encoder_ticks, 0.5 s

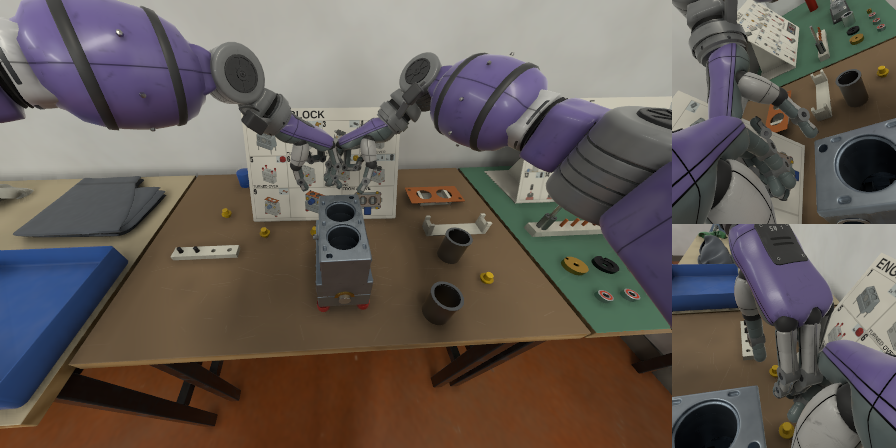R joints 120 23 -87 55 127 -77 -25, 576 -28 988, -45 13 -88, 42 90 -8, 48, tips 15 21 124, 16 94 124, 6 73 125, -10 40 66. L joints 141 33 -113 88 120 -44 -19, 576 39 998, 0 -2 -100, -46 89 -2, 38, tips 15 -19 124, 24 -72 125, 12 -70 122, -10 -41 66. Torso joints 383. Base. Head 0 45. Camera 182 0 1265, 71 0 -71, 0 -100 0
3418,2305,1054,2677,3495,1173,1760,48,15,21,124,16,94,124,6,73,125,-10,40,66,3648,2427,765,3050,3416,1551,1834,38,15,-19,124,24,-72,125,12,-70,122,-10,-41,66,383,0,0,2048,2048,2560

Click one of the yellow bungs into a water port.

3409,2295,1054,2650,3496,1168,1772,34,15,19,124,24,79,125,6,73,125,-10,40,66,3631,2420,767,3031,3412,1558,1828,39,15,-20,124,24,-74,125,8,-74,125,-9,-40,67,384,0,0,2048,2048,2558
